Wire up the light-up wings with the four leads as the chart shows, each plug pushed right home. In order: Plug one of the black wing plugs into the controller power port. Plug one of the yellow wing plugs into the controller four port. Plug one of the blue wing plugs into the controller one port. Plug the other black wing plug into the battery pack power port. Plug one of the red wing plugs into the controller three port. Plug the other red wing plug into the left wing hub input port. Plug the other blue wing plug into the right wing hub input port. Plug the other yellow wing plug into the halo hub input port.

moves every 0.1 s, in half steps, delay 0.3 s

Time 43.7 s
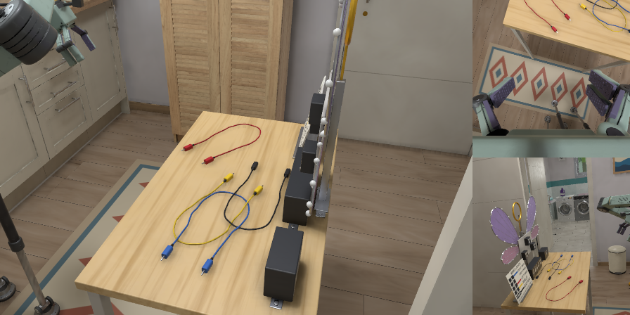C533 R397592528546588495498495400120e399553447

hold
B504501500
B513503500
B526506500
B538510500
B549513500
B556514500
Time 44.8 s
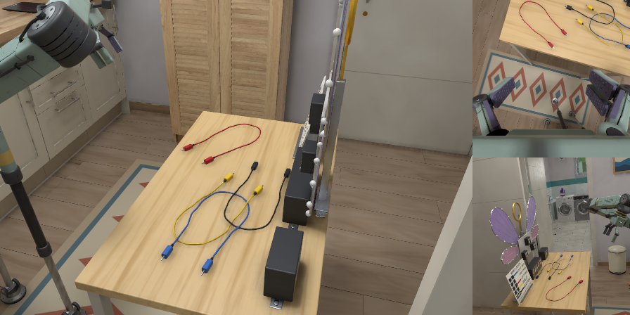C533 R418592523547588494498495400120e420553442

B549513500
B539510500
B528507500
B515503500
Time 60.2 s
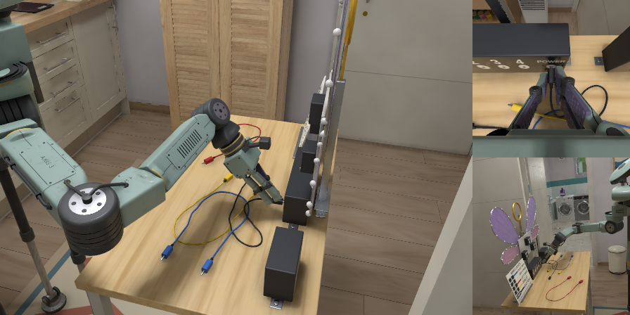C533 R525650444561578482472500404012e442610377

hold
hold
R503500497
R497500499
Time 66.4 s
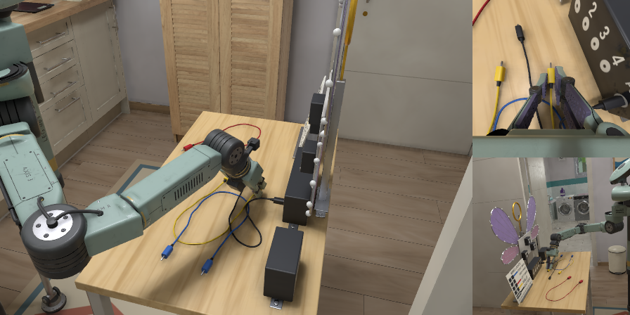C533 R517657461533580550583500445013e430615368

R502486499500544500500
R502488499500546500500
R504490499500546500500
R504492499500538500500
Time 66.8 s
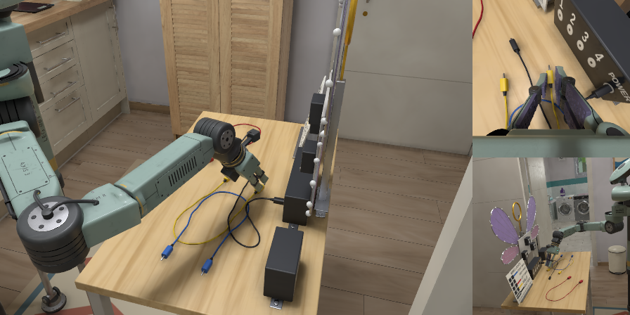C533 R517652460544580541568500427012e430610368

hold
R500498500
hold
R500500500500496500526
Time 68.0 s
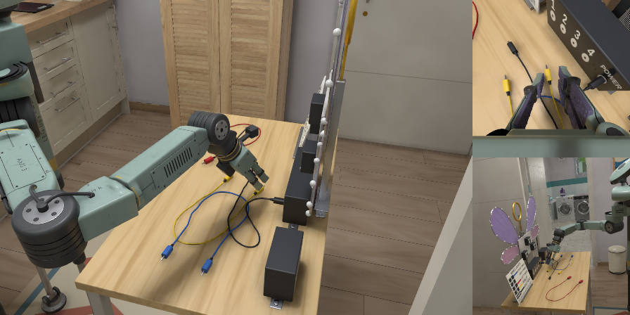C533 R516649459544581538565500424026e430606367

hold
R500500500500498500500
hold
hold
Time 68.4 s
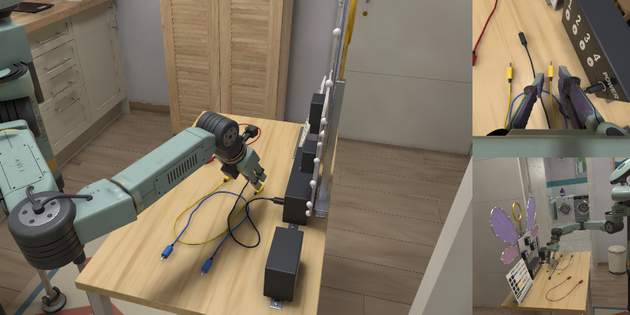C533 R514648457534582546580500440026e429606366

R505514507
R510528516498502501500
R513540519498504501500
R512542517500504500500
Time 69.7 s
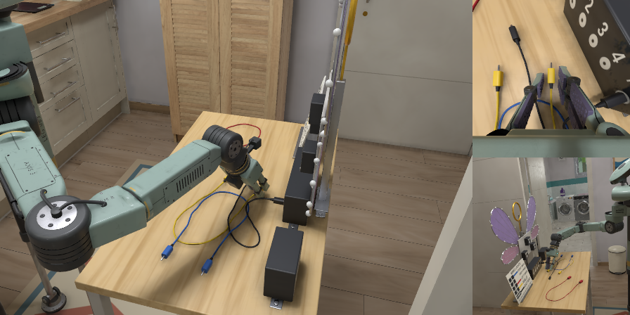C533 R517659461535582545579500439026e432611369

hold
hold
hold
hold
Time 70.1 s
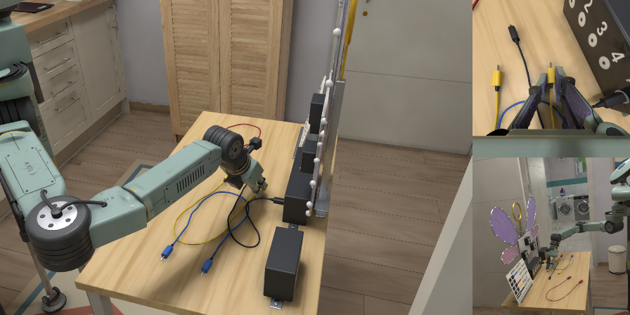C533 R517659461535582545579500439013e432611369

hold
R499484503
R501468502500502500500
R502464499500518500500
R502476499500536500500
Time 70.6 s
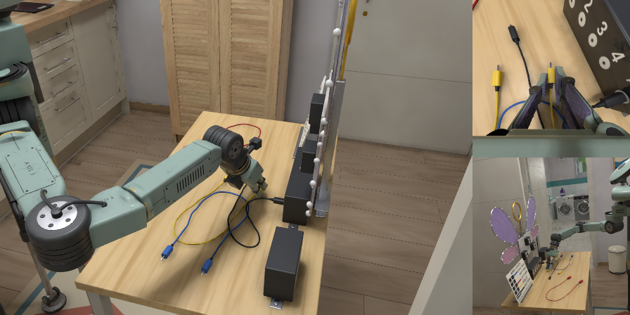C533 R517659461535582545579500439013e432611369

R502484499500546500500
R501486497500548500500
R501486497500548500500
R503488497500550500500
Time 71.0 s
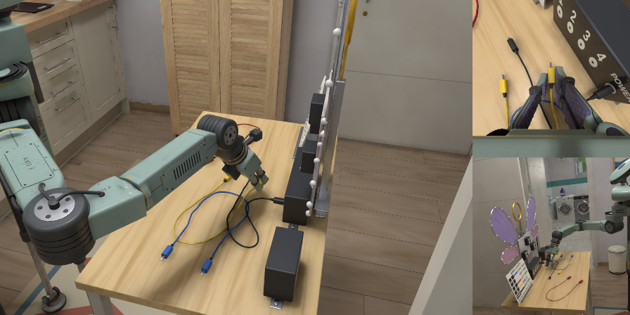C533 R517653461542583538567500426013e433607369

R504488499500550500500
R504488499500552500500
R503488497498550501500
R503488497498550501500
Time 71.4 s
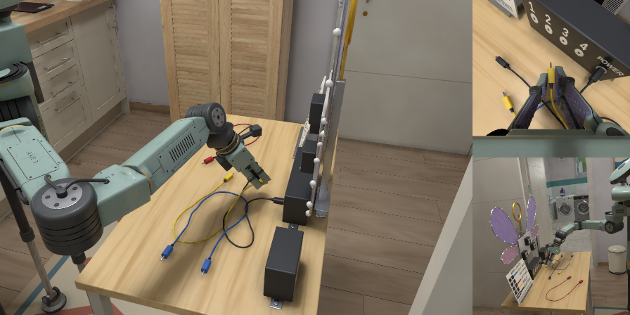C533 R518650461552582521537501407013e436603371

R505490496500550500500
R507494495500550500500
R511500494498546501500
R511506496498538501500
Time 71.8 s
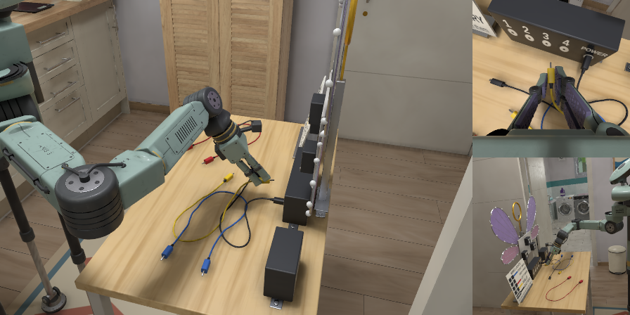C533 R518648460556583503506500400013e443601377

R515514495500522500500
R517522494499508498500
R511516496
hold
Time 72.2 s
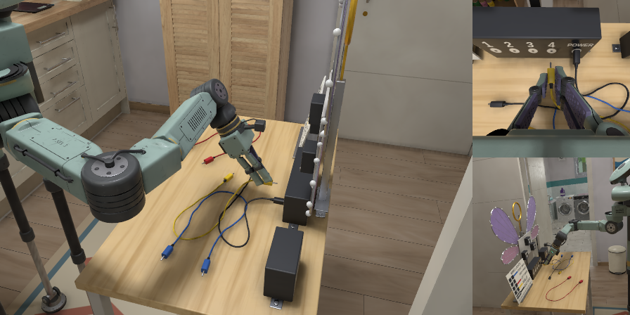C533 R521648459554583484471500404013e451600385

hold
R500500500
hold
R502500499
R506500500
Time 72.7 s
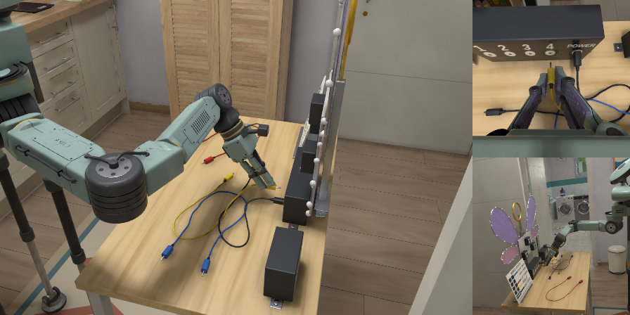C533 R523650458554582483470500405013e452601387

R508500499
R510500499
R509500497
R509498497
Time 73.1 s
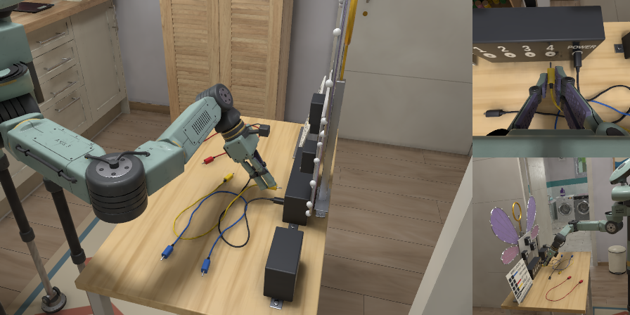C533 R524650458554582483470500405013e452601387

R509500497
R510500499
R510500499
R510500499
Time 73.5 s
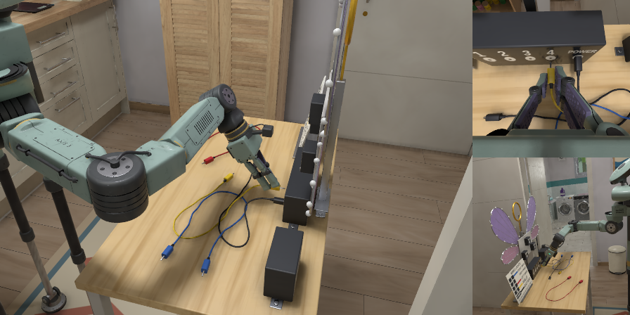C533 R526650458554582483470500405013e452601387

R509500497
R509500497
R511500496499500496500
R511500496498500494500
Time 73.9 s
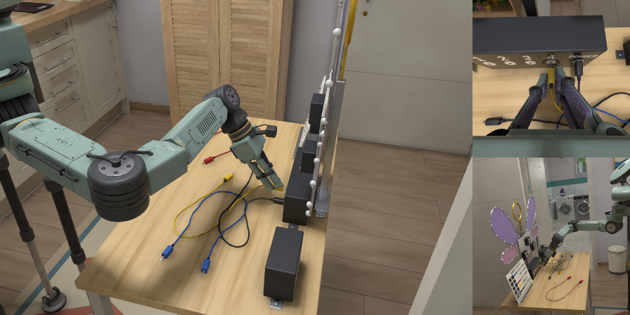C533 R528650457554582483470500405013e453601388

R513500495499500492500
R511500496499500492500
R515500495497500492500
R519500493
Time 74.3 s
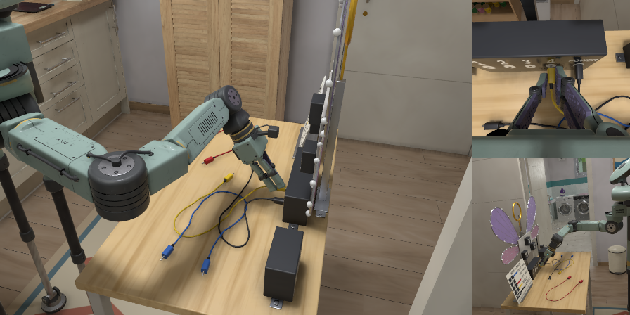C533 R529650457555581482470500405013e453601388

R519502493
hold
R513502495
hold
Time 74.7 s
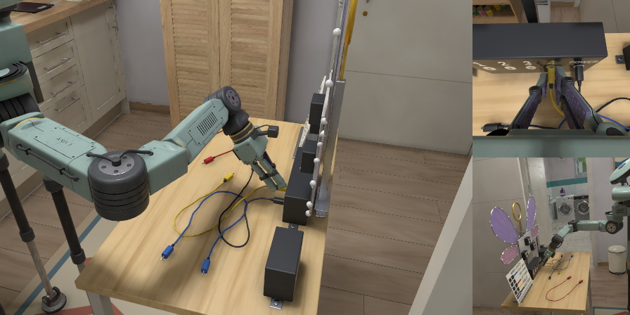C533 R530650457557580482470499405013e453601388

hold
R504500499
R497500499
hold
R498500501
R498500501
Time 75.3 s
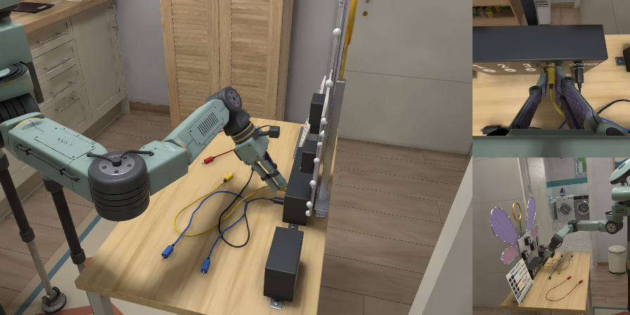C533 R531650456558580482470500405013e453601388

hold
R498500501500502500513
hold
hold
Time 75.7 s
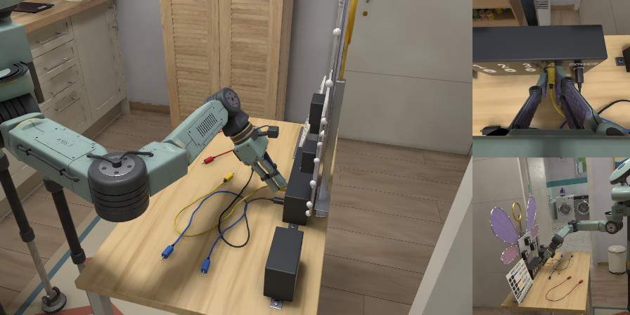C533 R531650456559579482470500405013e453601388

hold
hold
hold
R487486500
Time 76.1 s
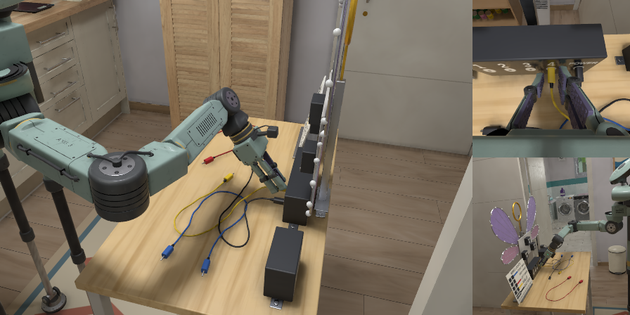C533 R530650456559579481469500405026e453601388

R472472499500502500500
R452462483500516500500
R439466464501534502500
R439476445501548502500e493466492
R443490433501554502500e490446491
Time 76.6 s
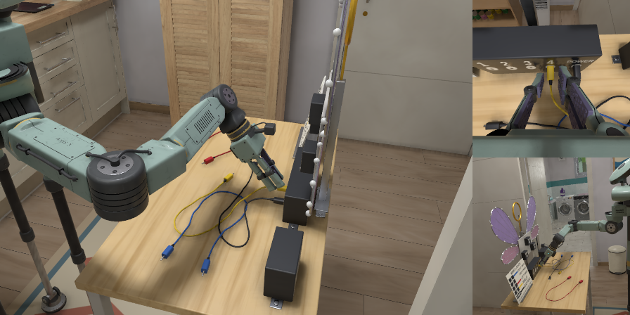C533 R529648457559579481469500405026e452600387

R450500429499556503500e488434491
R452504428499558503500e491436499
R455504431501560502500e489438500
R455502433501558502500e487440500
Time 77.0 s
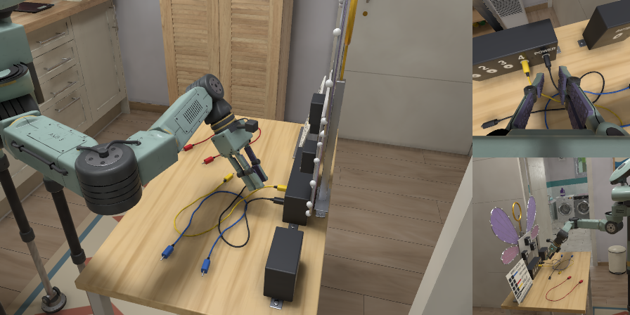C533 R515642446550579465442501419026e450593384

R455504431501558502500e483438500
R455504431501560502500e480442498
R453506432501558502500e479468488
R453510432503556501500e475478483
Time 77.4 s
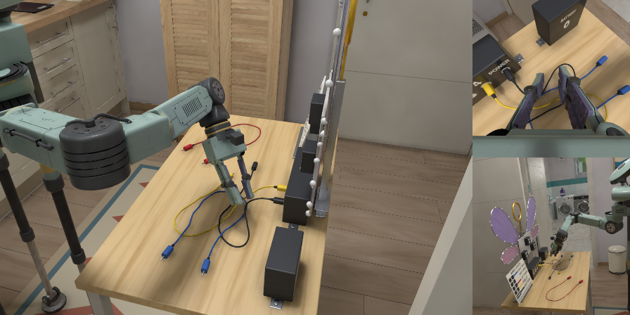C533 R505643432531580448414501449026e447580383

R453516432503552501500e473476482
R457518439501546502500e474486481
R470516456501532502500
R481514471501520502500
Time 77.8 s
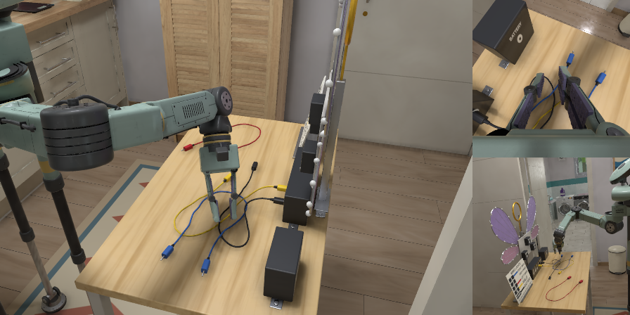C533 R495644417507581441401500488026e442572381

R488508485500510500500
hold
R500500500
hold
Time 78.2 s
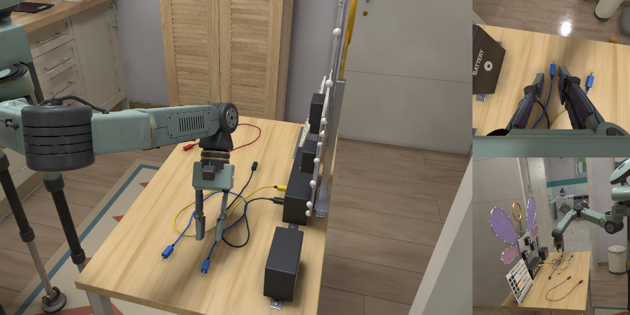C533 R488648407492581442401500514026e438570377

hold
hold
R499512492500502500500
R500526481500506500500
R500540477500508500500
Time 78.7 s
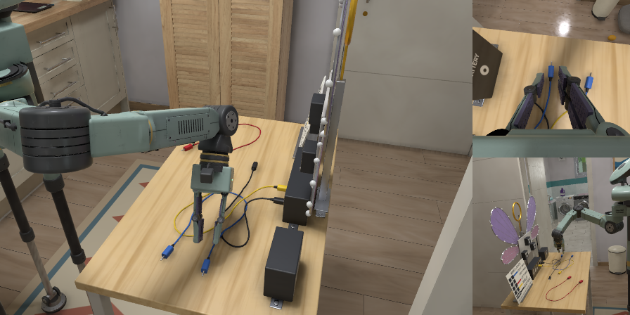C533 R488648407491581442401500515026e437571377

R499546479500508500500
R499540485
R498526494
R500512500
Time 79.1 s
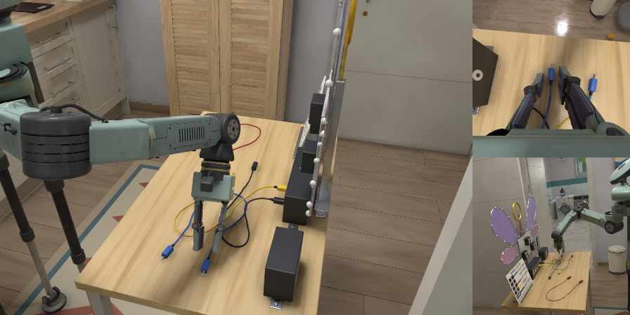C533 R488653403489581442402500519026e437573376

hold
hold
R500504500500500500474
hold
